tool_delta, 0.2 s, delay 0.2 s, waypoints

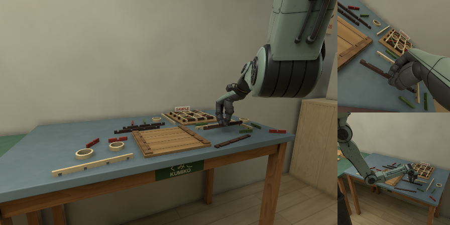R 263 221 777, 0 100 1, -34 -1 94, 4, tips 19 42 148, 31 65 150, 9 67 150, -14 50 72. Base. Camera 278, 0 22 98, 100 0 0

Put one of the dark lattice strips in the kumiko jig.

R586514477501501499496t501506498i499498499m500499499r500500500 B500500500
